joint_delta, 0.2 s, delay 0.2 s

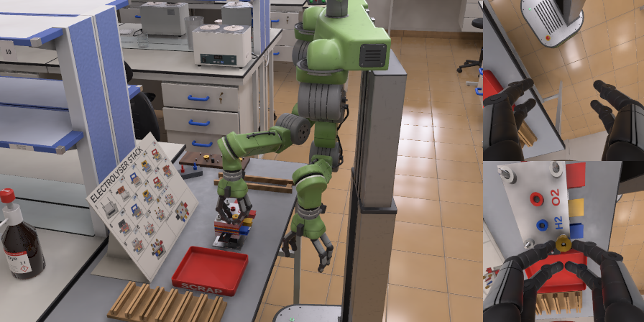R joints -52 -15 68 53 48 -128 -66, 343 148 121, 2 7 -100, -96 27 0, 23, tips 19 -19 145, 18 20 146, -18 9 143, -18 -8 143. L joints 78 -61 50 122 58 -146 -53, 113 348 131, 0 0 -100, -83 56 0, 93, tips 18 54 147, 18 -54 147, -18 -55 146, -18 55 147. Torso joints 820. Base. Camera 180 1517 1076, 8 -88 -48, -100 -8 -4

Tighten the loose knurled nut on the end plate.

R500494505499496503527498t499498501i500496501m500504504r500495504 L499500500500500500500501t500500500i500499500m500499500r500501500 B500500500
